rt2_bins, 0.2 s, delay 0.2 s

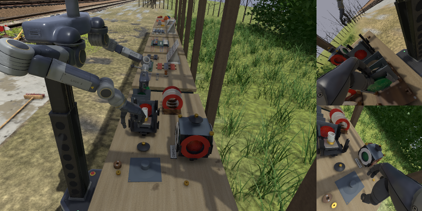R 365 -317 301, 0 -1 -100, 87 50 -1, 58, tips 15 10 124, 24 83 125, 6 83 125, -10 40 66, -21 39 59. L 346 362 162, 0 -10 -100, -1 100 -10, 0, tips 15 -38 125, 23 -51 124, 6 -51 125, -10 -41 57, -22 -41 51. Base. Camera 480 -1100 841, 0 87 -48, 100 2 5

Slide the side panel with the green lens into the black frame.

0 128 128 128 128 128 128 103 128 128 128 128 128 128 128 128 128 128 128 128 128 128 128 128 127 160 128 128 128 255 128 128 128 128 128 128 128 128 128 128 128 128 128 128 128 128 128 128
